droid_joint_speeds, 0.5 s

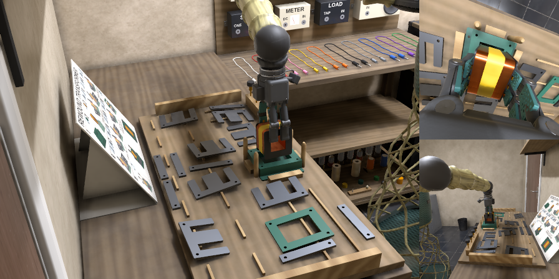R joints 101 43 74 111 96 75 -100, 698 -110 125, 2 9 -100, 24 97 9, 59. Torso joints 621. Camera 1353 738 728, -41 -76 -51, -86 50 -5

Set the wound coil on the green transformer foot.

[-0.02, 0.01, -0.01, 0.01, -0.02, -0.02, 0.00, 0.57, 0.000]
